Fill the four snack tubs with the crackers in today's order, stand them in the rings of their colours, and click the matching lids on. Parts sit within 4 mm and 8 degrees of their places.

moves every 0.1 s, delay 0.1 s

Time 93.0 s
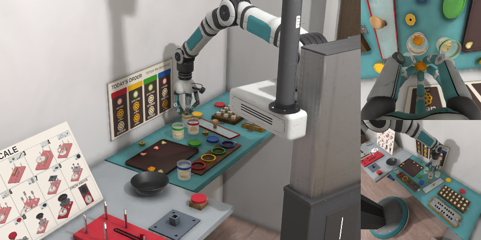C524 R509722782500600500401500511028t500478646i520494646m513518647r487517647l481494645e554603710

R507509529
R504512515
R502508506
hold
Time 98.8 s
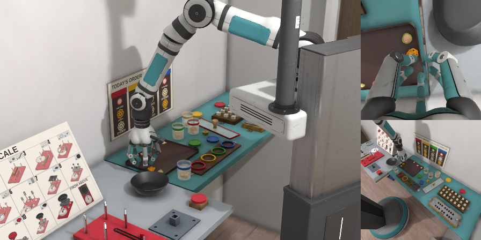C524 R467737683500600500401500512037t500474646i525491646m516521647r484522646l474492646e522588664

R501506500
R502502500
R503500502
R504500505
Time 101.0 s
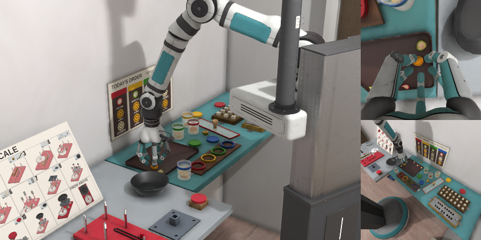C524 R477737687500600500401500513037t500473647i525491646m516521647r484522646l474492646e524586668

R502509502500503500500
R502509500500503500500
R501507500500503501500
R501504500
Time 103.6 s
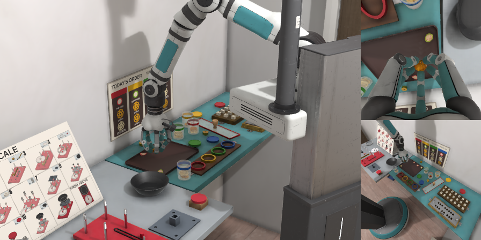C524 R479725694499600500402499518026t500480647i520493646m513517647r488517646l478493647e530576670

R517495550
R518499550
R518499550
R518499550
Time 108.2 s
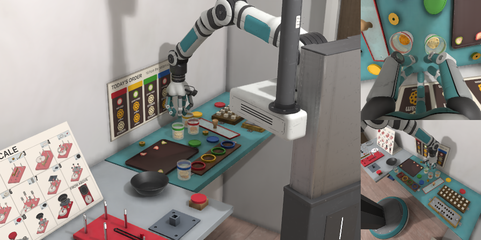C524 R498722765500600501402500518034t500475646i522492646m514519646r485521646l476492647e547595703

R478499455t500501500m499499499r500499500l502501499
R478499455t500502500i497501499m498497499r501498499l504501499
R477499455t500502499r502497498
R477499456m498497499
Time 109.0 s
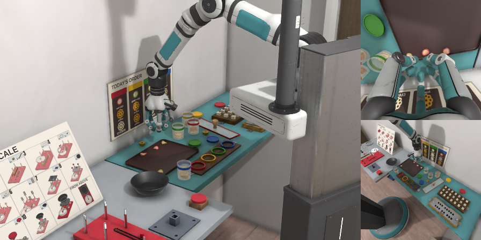C524 R479723731500600501402500518027t500478646i519494645m512516645r487518645l480493646e536586687

R498505493i503499501
hold
R501499499t500500501
Rl499500500
hold
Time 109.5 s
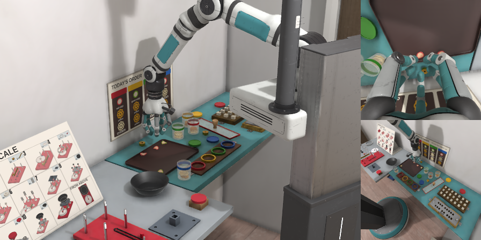C524 R477725728500600500402500518029t500477647i521493646m513518646r487519646l479493646e534587686

hold
R506503505
R510508510
R510518511
R508526509
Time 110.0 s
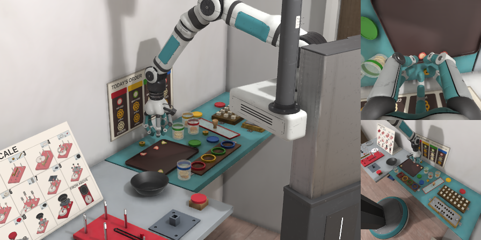C524 R479727730500600500402500518029t500477647i522493646m513518646r487519646l478493646e534589687

R505526505
R503520502500500500500
R502514500
R501509499
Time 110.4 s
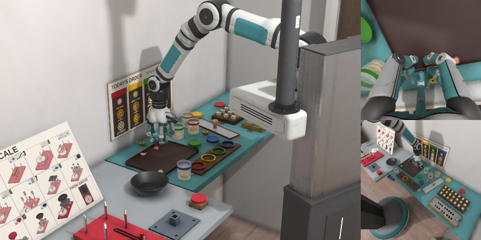C524 R481738733500600500402500518029t500477647i522493646m513518646r487519646l478493646e534598690

R501504499
R502501499
R503500498
R504500497
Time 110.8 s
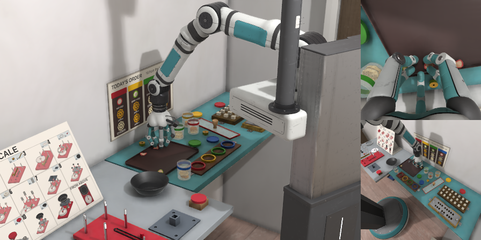C524 R481740732500600500402500518029t500477647i522493646m513518646r487519646l478493646e533600690

R506499496m501501501
R507499495
R506499495m502502501
R505499495
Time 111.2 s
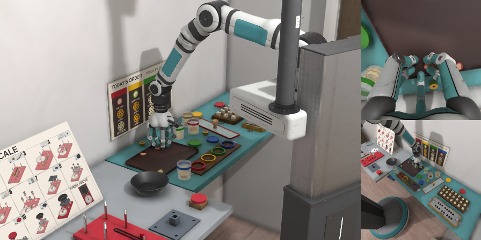C524 R483740731500600500402500518029t500477647i522493646m513518646r487519646l478493646e534598690

hold
R501497499
R498492498
R494487497
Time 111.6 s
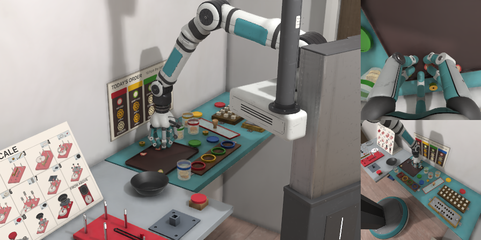C524 R484740730500600500402500518030t500477647i522493646m514519647r487519646l478493646e534597690

R489490495m500499500
R486495495
R491498497m499499500
hold
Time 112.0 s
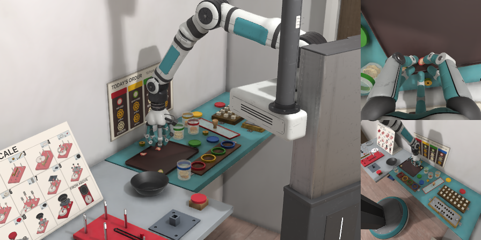C524 R479737728500600500402500518030t500477647i522493646m514519647r487519646l478493646e532597688

hold
R502499499
hold
hold
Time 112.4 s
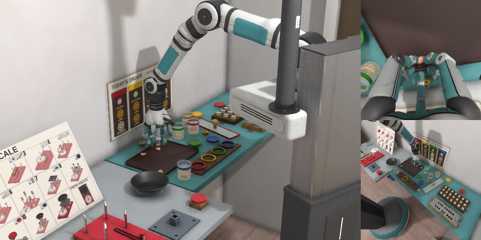C524 R478737728500600500402500518030t500477647i522493646m513519647r487519646l478493646e532596688

hold
R501490500500509500500
R502480501500518500500
R504469505500521500500
R508464511500522500500
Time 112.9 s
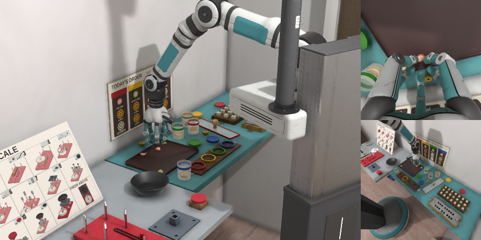C524 R479731728500600500406500535030t500477647i522493646m513519647r487519646l478493646e534590687

R513474522500522500500
R517489530500520500500
R514502524500512500500
R508507514
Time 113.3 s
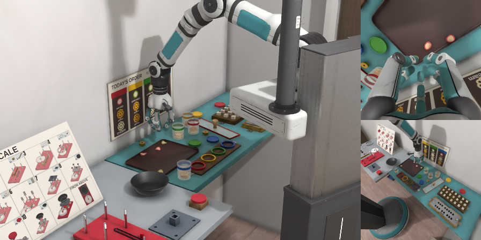C524 R484723738500600500421500562030t500477647i522493646m513519647r487519646l478493646e538588691

R504505505
hold
R502499500
hold
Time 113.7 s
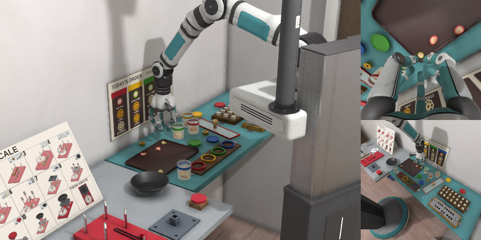C524 R485725740500600500422500562030t500477647i522493646m513519647r487519646l478493646e538589692

hold
hold
R502505497
R503513495
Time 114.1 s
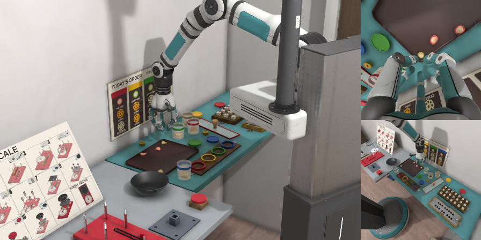C524 R485725741500600500422500562030t500477647i522493646m513519647r487519646l478493646e539589692

R503521495
R503525496
R503524497
R502518499
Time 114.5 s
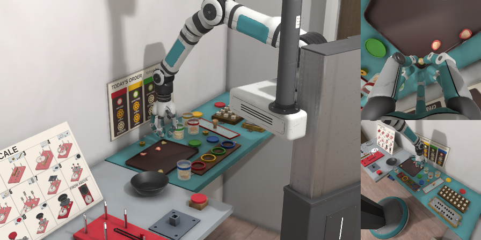C524 R486734739500600500422500562030t500477647i522493646m513519647r487519646l478493646e537595693

R501512500
R501508499
R501504500
R501501499
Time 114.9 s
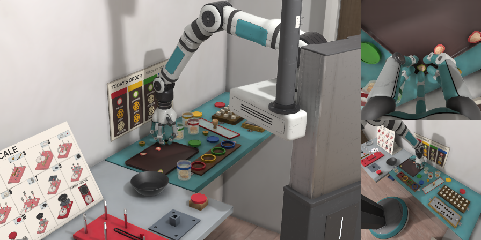C524 R486740739500600500422500562030t500477647i522493646m513519647r487519646l478493646e536600694

R502499497
R503499494
R504499493
R504499492r499501501
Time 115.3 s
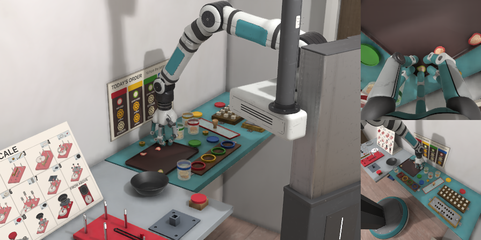C524 R487741737500600500422500562029t500477647i522493646m513519647r487518646l478493646e536599693

R504499492
R503499492
R503500493
R503500494
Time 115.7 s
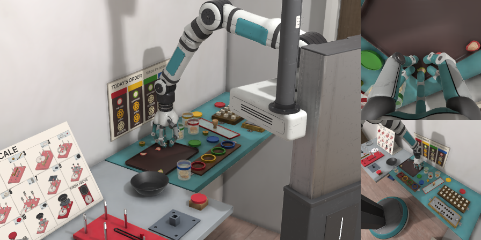C524 R488740734500600501422500562030t500477647i522493646m513519647r486519647l478493646e535597692

R503499496
R502497499
R500492504
R498487509
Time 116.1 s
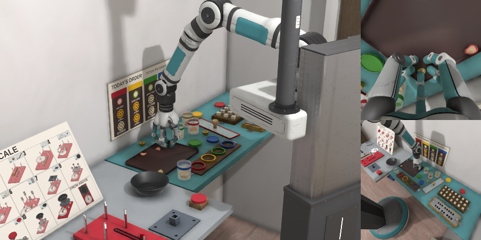C524 R488740733500600500422500562030t500477647i522493646m513519647r486519647l478493646e535596692

R497489514
R497495516
R499499511
R500499504
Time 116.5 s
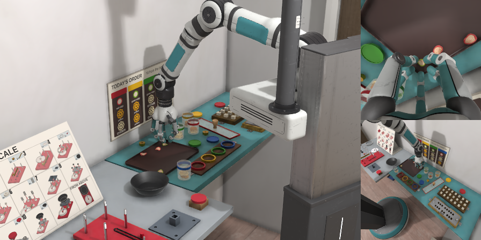C524 R486737739500600500422500562030t500477647i522493646m513519647r486519647l478493646e537597694

hold
hold
hold
R501488499
R501477497
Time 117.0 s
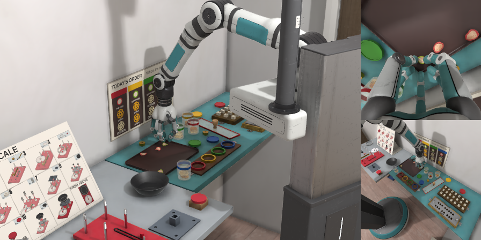C524 R486737739500600500422500562030t500477647i522493646m513519647r486519647l478493646e537597694

R500468486500496501500
R500467471500492500500
R499475458500489500500
R499487450499486500500
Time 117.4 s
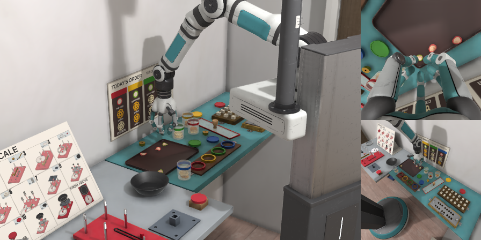C524 R486725733500600501418499557030t500477647i522493646m513519647r486519647l478493646e538585689

R499495446499485500500
R498498445500485500500
R498499445500485500500
R499499446499485500500
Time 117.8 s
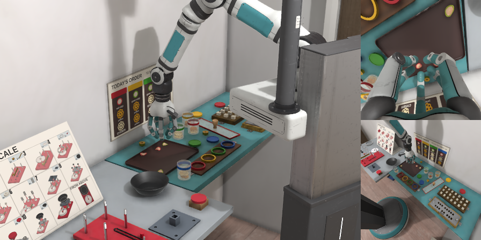C524 R485722710500600500408499538030t500477647i522493646m513519647r486519647l478493646e535575678

R499500448499487500500
R499502451500491500500
R499505464500495500500
R500508479
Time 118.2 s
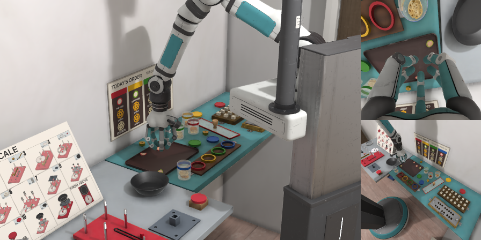C524 R484723685500600501402500519030t500477647i522493646m513519647r486519647l478493646e530571664

R502506491
hold
hold
hold
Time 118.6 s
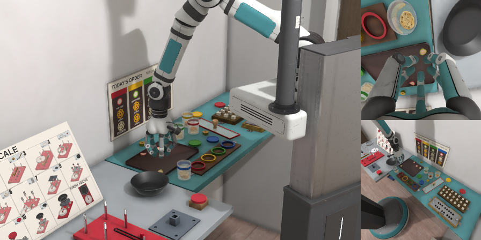C524 R484725681500600500402500518030t500477647i522493646m513519647r486519647l478493646e529572663

R501499499
hold
hold
hold
R499505502
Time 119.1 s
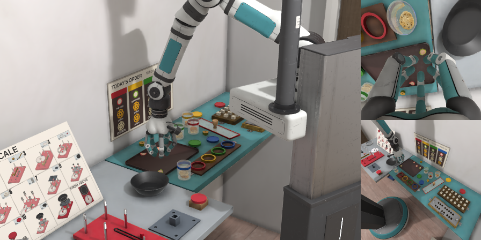C524 R484725681500600500402500518030t500477647i522493646m513519647r486519647l478493646e529572663

R498513504
R498521504
R499525503
R500523502
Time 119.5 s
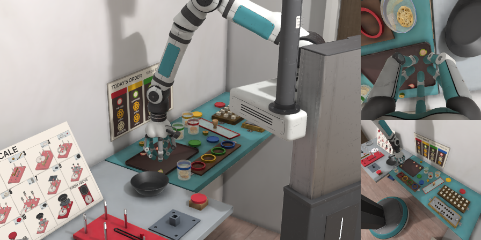C524 R482730682500600500402500518030t500477647i522493646m513519647r486519647l478493646e527577665

R501518500
R501512499
R502508499
R501504500
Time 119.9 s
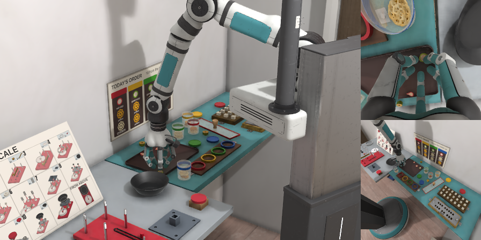C524 R482739683500600500402500518030t500477647i522493646m513519647r486519647l478493646e524585666

R501501501
R502500503
R503500506
R503499508i501500501
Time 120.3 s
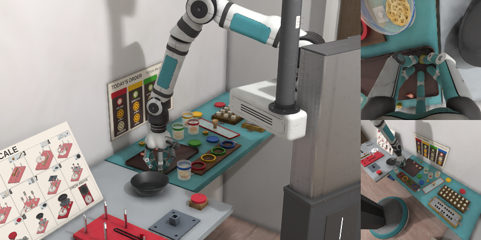C524 R482741684500600500402500518030t500477647i521493646m513519647r486519647l478493646e524586667

R503499509
R504499509
R504500509i501500501
R503500508
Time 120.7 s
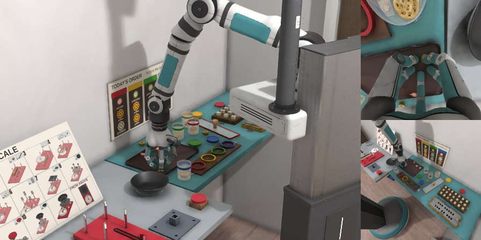C524 R483740687500600500402500518030t500477647i521493646m513519647r486519647l478493646e525586669

R503499507
Ri502499501
R502497501
R501492495
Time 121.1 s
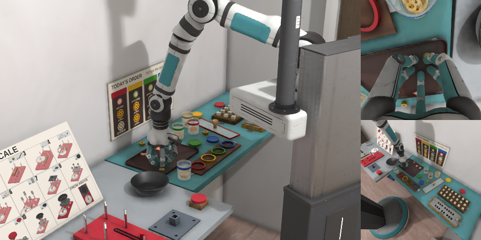C524 R484740690500600500402500518030t500477647i522493647m513519647r486519647l478493646e526586671

R501488489
R502490483i500500499
R502495482
R502498488
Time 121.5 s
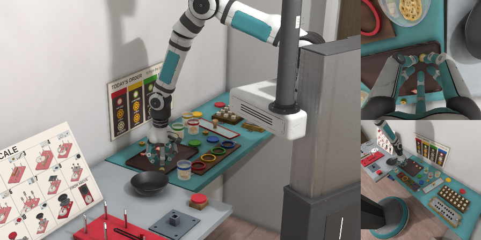C524 R484737686500600500402500518030t500477647i523493647m513519647r486519647l478493646e526583668

R501498496
hold
R501499499
hold
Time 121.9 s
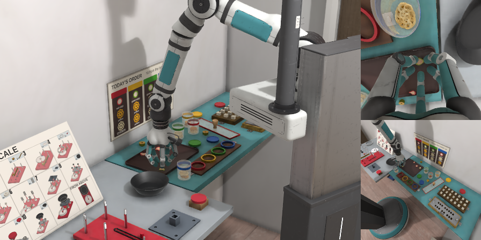C524 R484737683500600500402500518030t500477647i522493646m513519647r486519647l478493646e525582666

hold
hold
R501492500
R501483500
R502475500
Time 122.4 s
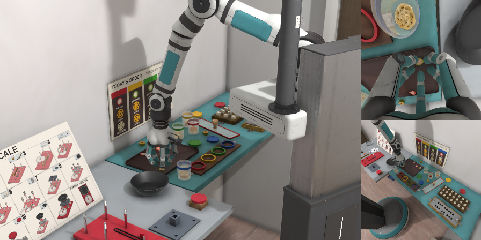C524 R484735683500600500402500518030t500477647i522493646m513519647r486519647l478493646e526579666

R501471500
R501475500
R501482500
R501491500
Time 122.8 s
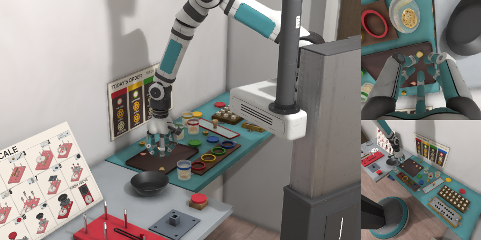C524 R484724683500600500402500518030t500477647i522493646m513519647r486519647l478493646e530571664

hold
R501499499
hold
Rt500499500i500500501l499500500
Rt500490503i512496504m506508503r495508503l487496504
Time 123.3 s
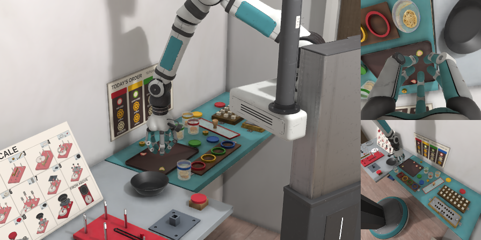C524 R484723683500600500402500518030t500477647i522493646m513519647r486519647l478493646e531571664

Rt500474506i539487506m514519506r483524506l457486506
Rt500449504i573476493m528538505r469543503l436479499
Rt500450499i574476483m530542499r467545497l424475481
Rt500462495i551484481
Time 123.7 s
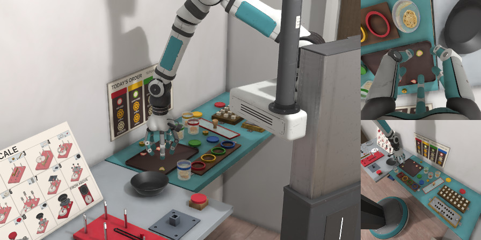C524 R484723683500600500402500518098t500441653i571477651m531543654r466547653l431478652e531571664

Rt500480495m513517496r487518494l470490482
Rt500489497i511496491m509512496l488496490
Rt500497499i508497493m506508497l494498495
Rt500498499
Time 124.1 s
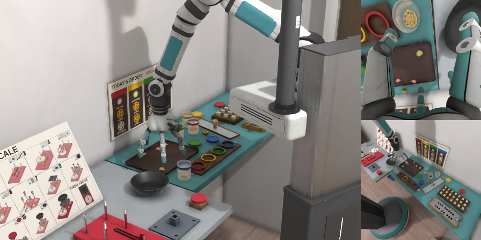C524 R484723683500600500402500518158t500411648i608465633m550569649r448572647l390464631e531571664

R500498502t500507499m500499499r502497500
R499497505t500510499m496495499r504494500
R497497508t500511500m494492500r506492500
R496497509t500509499m494492499r506492499
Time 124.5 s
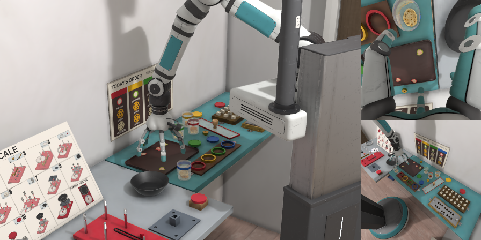C524 R483722684500600500402500518150t500419647i612463629m550568647r451568647l388464630e531571665

R496498509t500506500m494492500r506492500
R496499509t500505500m494492500r506492500
R496499509500502500500t500504500m494491500r506491500
R495498509500506500500t500505500m493491500r507491500
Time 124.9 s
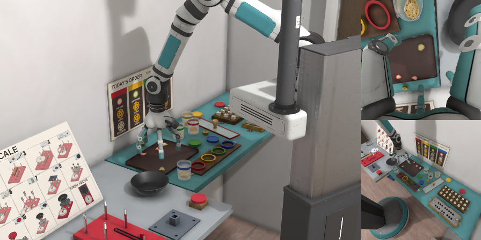C524 R481722688500600500402500518131t500427647i612463629m543559647r457560647l388464630e531572667

R496498508500511500500t500506500m493491500r507491500
R496499508500515500500t500507500m493491500r507491500
R496499509500517500500t500508500m493491500r507491500
R496499509500517500500t500508500m493491500r507490500
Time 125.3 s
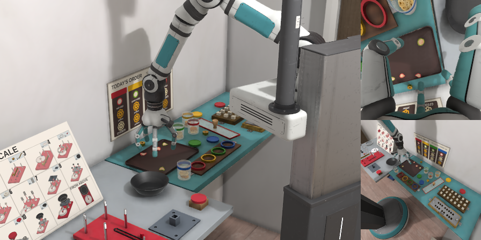C524 R479722692500600500407501536106t500435647i612463629m534548647r466548647l388464630e530574669

R496498509500517501500t500508500m493490500r507490500
R496499509500517501500t500508500m493490497r507490497
R496499509501516500500t500508500m493490493r507490493
R496499509501516500500t500509500m493490490r507490490
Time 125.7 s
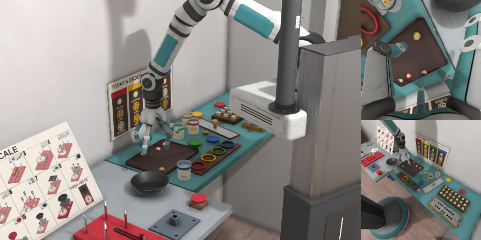C524 R476722696500600500420500559080t500445647i612463629m526536645r474536645l388464630e530576671

R495499509500517500500t500510499m494491488r506491488
R496499509500517500500t500511495m494492492r506492492
R496498509500517501500t500512492m494492496r506492496
R496499509500517500500t500511489m498497499r502497499
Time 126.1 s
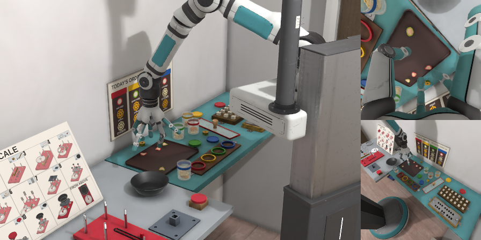C524 R474722701500600500437500578054t500457644i612463629m518525633r482525633l388464630e530578672

R496499509500517500500t500510490m498497499r502497499
R496499508500516500500t500510493m498497499r502497499
R496499509500516501500t500509497m498497500r502497500
R496500509500517501500t500507499
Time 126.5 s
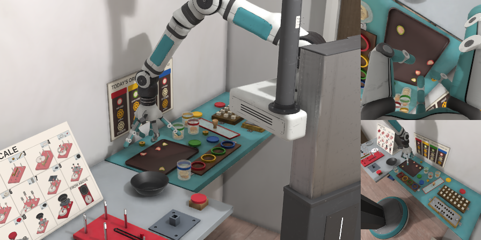C524 R471722705500600500459500591038t500471633i612463629m515521632r485521632l388464630e529581674

R496500509500517500500t500496501i499500501m499499499r501499499l500500499
R496500509500517500500t500494500i501500500m499499500r500499500l499499499
R496499509501515500500t500497500
R496500508501512500500t500505499l497499497
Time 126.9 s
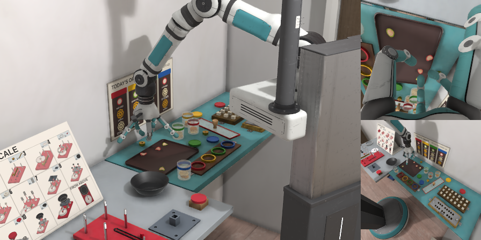C524 R469722708500600500481500598035t500471633i613463629m514519632r486519632l390464632e529583675

R496501508500508500500t500503500
R496502509t500502500
R496502508t500503500
R496503508t500503499i500500499m499498499r502499499l499500499
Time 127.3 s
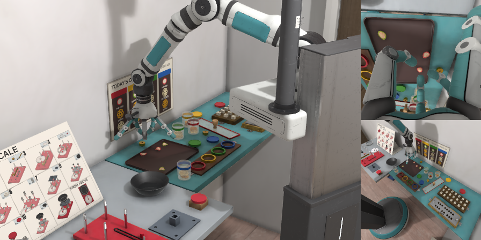C524 R467723712500600500494500600033t500473633i612464630m514519633r486519633l389464631e529587677

R497504508t500501500i501500499m501500500r501500500l498499498
R498506506t500501500i502499498l497499497
R499507504m501501500
R500508502
